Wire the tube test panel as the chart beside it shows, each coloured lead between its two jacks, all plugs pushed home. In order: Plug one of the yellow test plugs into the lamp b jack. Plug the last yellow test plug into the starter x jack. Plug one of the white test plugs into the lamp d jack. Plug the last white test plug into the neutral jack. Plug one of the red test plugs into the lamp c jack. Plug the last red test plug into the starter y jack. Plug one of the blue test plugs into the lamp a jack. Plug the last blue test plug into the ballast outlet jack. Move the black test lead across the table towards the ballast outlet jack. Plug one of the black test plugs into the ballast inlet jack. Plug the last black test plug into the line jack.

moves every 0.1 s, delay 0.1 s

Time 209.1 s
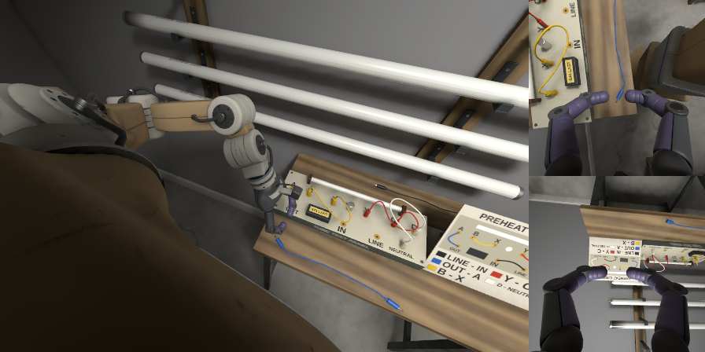C553 R620610226523577560407500536025t500479630i500521631e595566133 L515634315541588477451500413020t500519630i500482631e436575344 E546553

L518503506507503495500
L530505510512504491500
L539508515517505490500
L546510519522506490500
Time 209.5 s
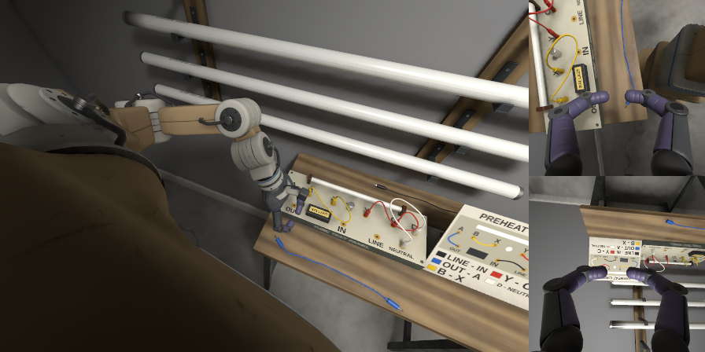C553 R620610226523577560407500536025t500479630i500521631e595566133 L523635318546587483448511415020t500519630i500482631e439578343 E546553

L548512522527507493500
L546514523531506497500e535525480
L540517523534506504500e538527475
L528518519535506511500e538525470
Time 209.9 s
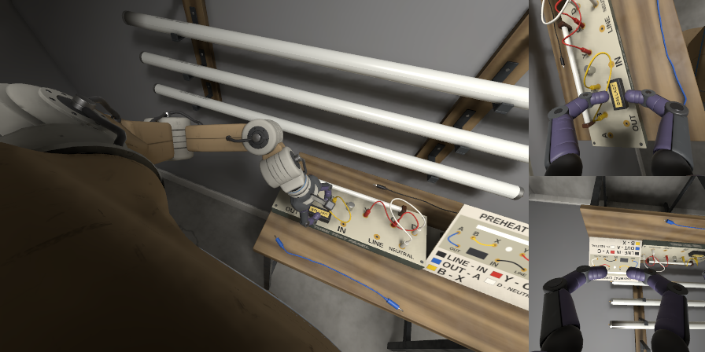C553 R620610226523577560407500536025t500479630i500521631e595566133 L542641327554584508443543430020t500519630i500482631e452587338 E546553

L517517513534507519500e540521469
L505515504530507526500e539517468
L495512496525507531500e539513468
L488508489520507534500e536508469
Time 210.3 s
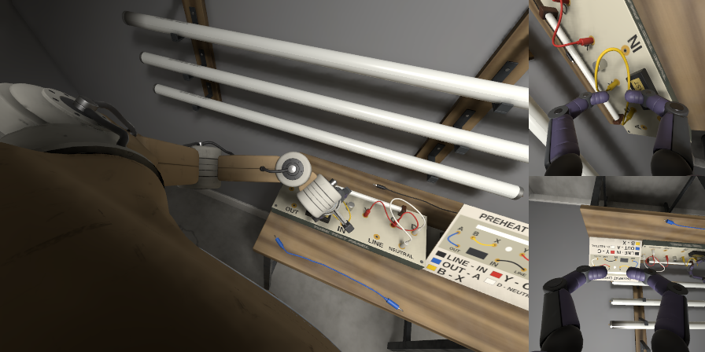C553 R620610226523577560407500536025t500479630i500521631e594566133 L550648334536584541425552459020t500519630i500482631e467596326 E546553

L484503485516507534500e532505470
L482499482511506531500e527503474
L483496483507505527500e522501478
L486496486504503521500e516500483
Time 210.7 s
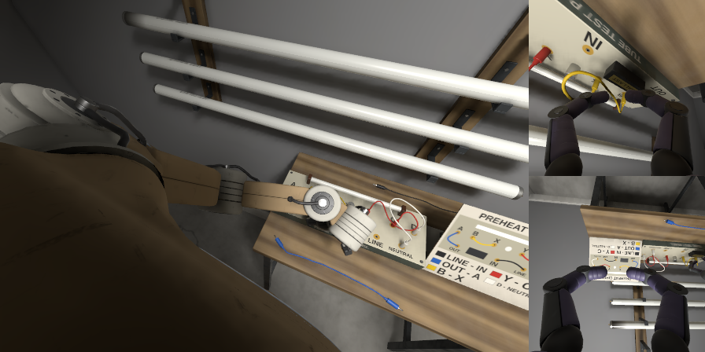C553 R620610226523577560407500536025t500479630i500521631e594566133 L544651329502582558405519477020t500519630i500482631e479599314 E546553

L491496491502502513500e511499489
hold
hold
hold
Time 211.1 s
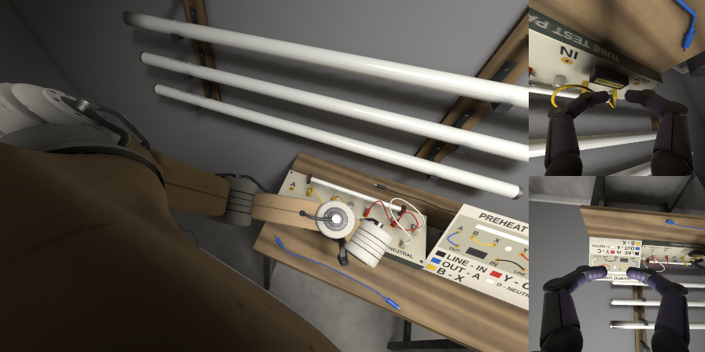C553 R620610226523577560407500536025t500479630i500521631e594566133 L540650325488579561402500481020t500519630i500482631e483599309 E546553

hold
B499499503
B497495514
B495488531
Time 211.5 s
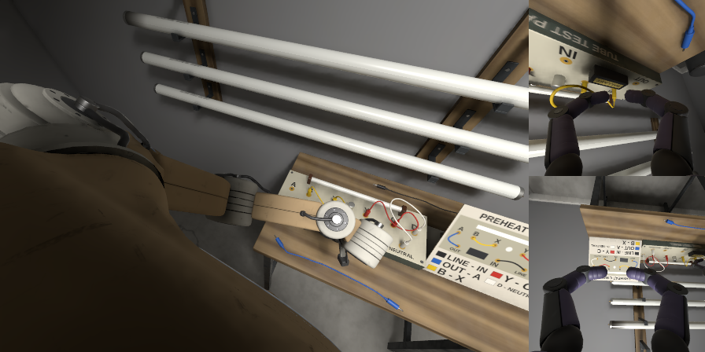C553 R620610226523577560407500536025t500479630i500521631e594566133 L540650325488579561402500480020t500519630i500482631e484599309 E546553

B493481547
B491476560
L499499499 B489473569
B489472571
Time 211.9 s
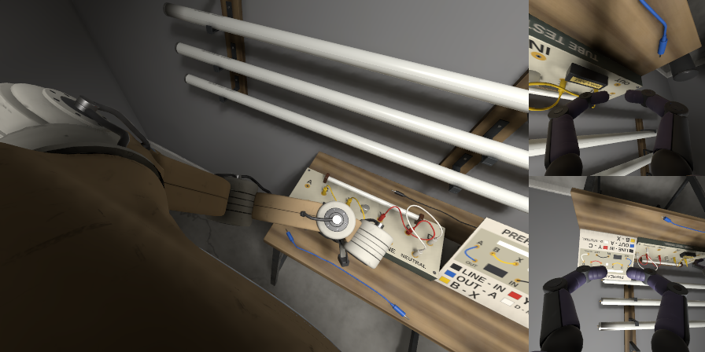C553 R620610226523577560407500536025t500479630i500521631e592567132 L540650325488579561402500480020t500519630i500482631e485599311 E546553

B489472570
B490475562
B492479551
B495486535
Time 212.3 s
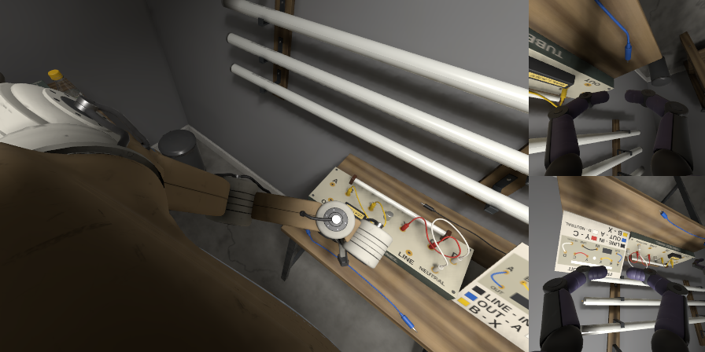C553 R620610226523577560407500536025t500479630i500521631e592566133 L540650325488579561402500480020t500519630i500482631e484599311 E546553

B497493517
hold
hold
hold
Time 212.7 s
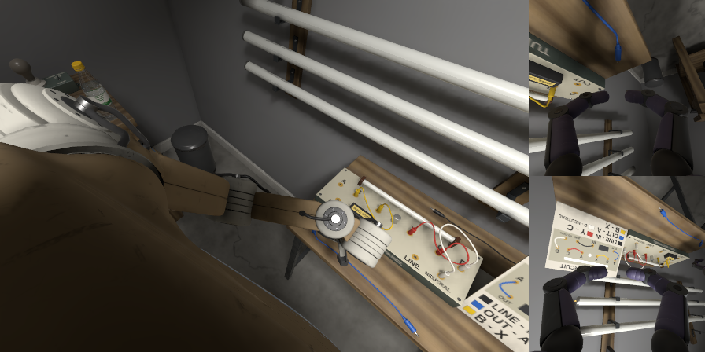C553 R619610226523577560407500536025t500479630i500521631e595566134 L540650326488579561402500480020t500519630i500482631e483599310 E546553

hold
L499511500
L497524502501501500500
L496534504
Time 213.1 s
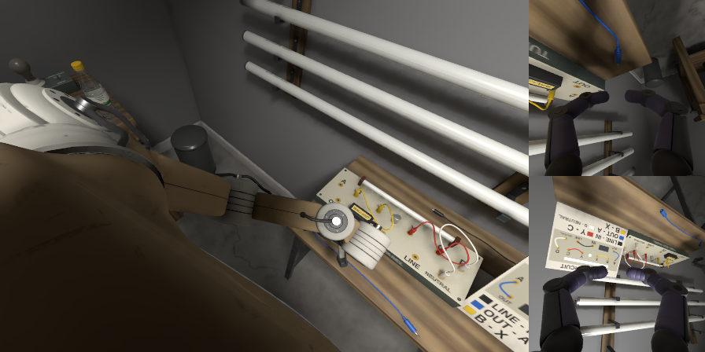C553 R620610226523577560407500536025t500479630i500521631e594566133 L540653326488578561402500480020t500519630i500482631e483599309 E546553

L496538504501502500500
L497535503
L497528502
L498520501
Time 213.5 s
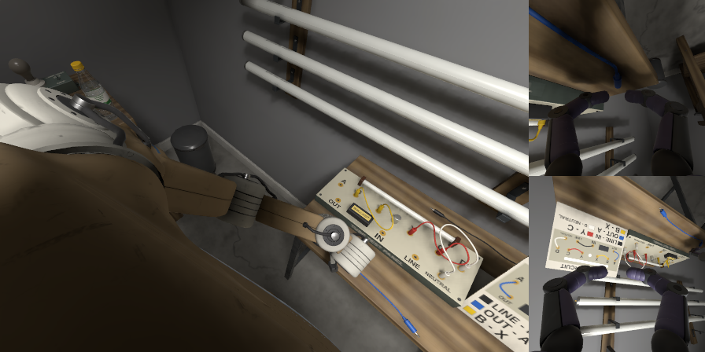C553 R620610226523577560407500536025t500479630i500521631e594566133 L539668327488577563402499482020t500519630i500482631e486597309 E546553

L499513501
L499506500
hold
Li500499501
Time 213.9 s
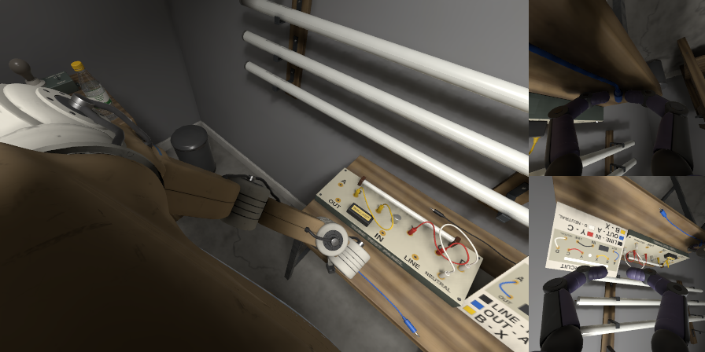C553 R620610226523577560407500536025t500479630i500521631e594566133 L539672328489577563402500482019t500519629i500482630e488597308 E546553

Lt500496501i500504501
hold
Li500505501
Lt500497500i500505500
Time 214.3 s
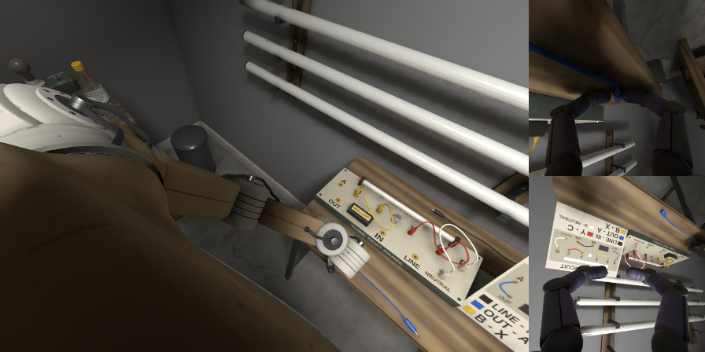C553 R620610226523577560407500536025t500479630i500521631e594566134 L539672328489577562402500482014t500515630i500485630e488597308 E546553

Li500505500
Lt500497500i500505500
Lt500501500i500501500
Lt500499499i500504498
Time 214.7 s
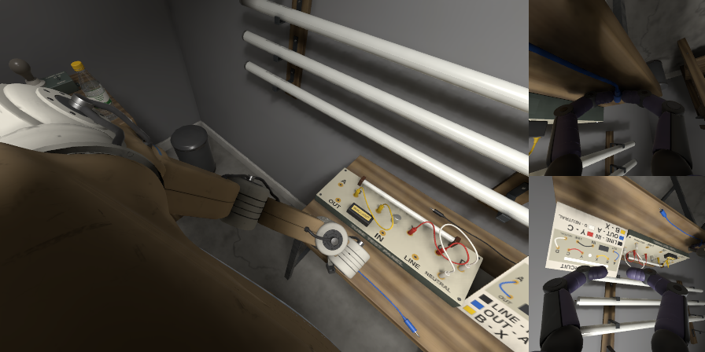C553 R620610226523577560407500536025t500479630i500521631e595566134 L539672328489578562402500482009t500514629i500489630e488597308 E546553

Lt500497498i500507496
Lt500496498
Lt500495499i500508497
hold
hold
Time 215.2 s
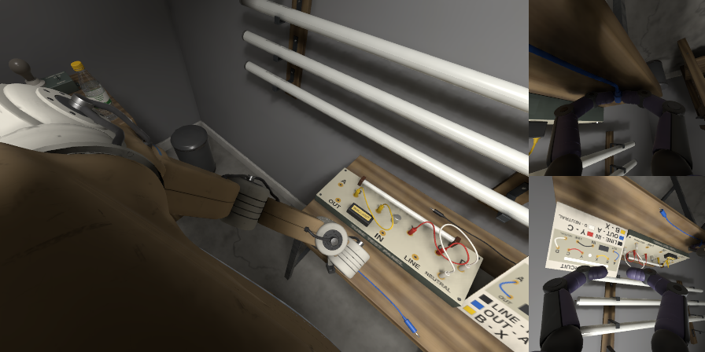C553 R620610226523577560407500536025t500479630i500521631e594566133 L539672327489578562402500482007t500513629i500490630e488597308 E546553

Lt500492496i500514492
Lt500487492i500521486e507496499
Lt500486491i500522484e511494499
Lt500485491i500523484e513492498
L498500500e513492498
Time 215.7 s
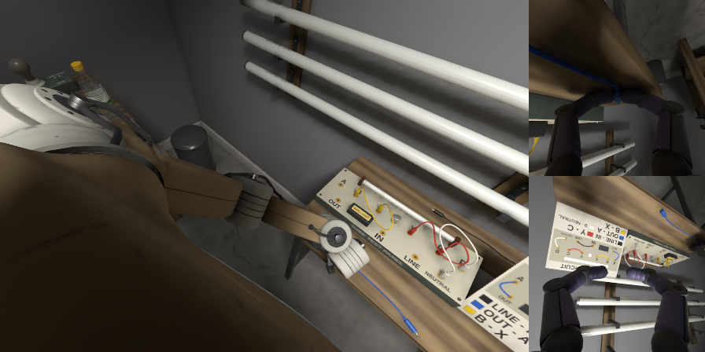C553 R620610226523577560407500536025t500479630i500521631e594566133 L539672327489577562402500483007t500513628i500490629e490595308 E546553

L498494500e507495500
L498485501499499499500e498500504
L499475507496495493500t500486491i500523484e483506512
L499467515492489486500t500489494i500519488e471510515
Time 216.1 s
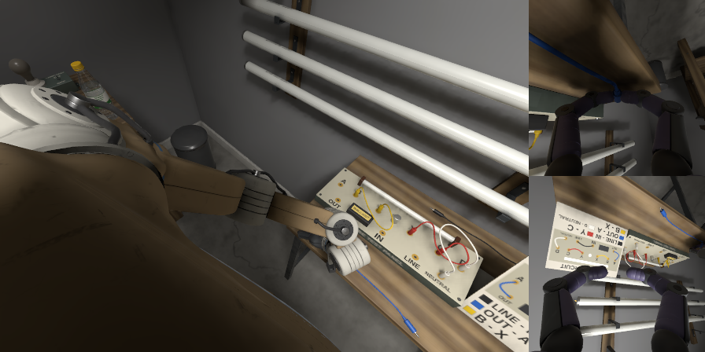C553 R620610226523577560407500536025t500479630i500521631e594566133 L539669328490578561402502482006t500513629i500489630e491594309 E546553

L499461522488484479500t500488493i500521486e464514512
L500457526486481475500t500486491i500523483e465515502
L501458529485479474500t500485490i500523482e471515492
L501462528485479474500e481513484
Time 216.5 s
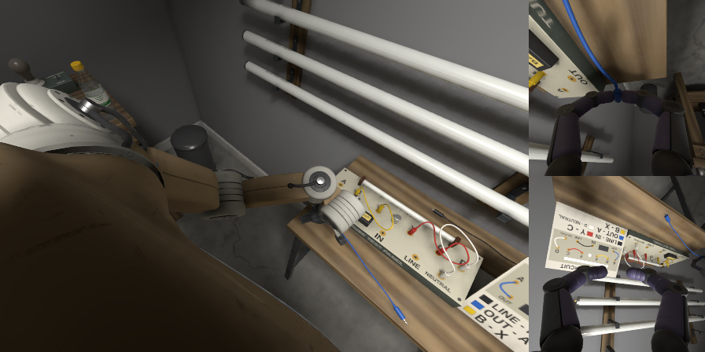C553 R620610226523577560407500536025t500479630i500521631e594567133 L540654336503589545412524458006t500513629i500490631e478600313 E546553

L503468527485479473500
L505474524485480474500
L509480524484479474500
L512487522483479474500
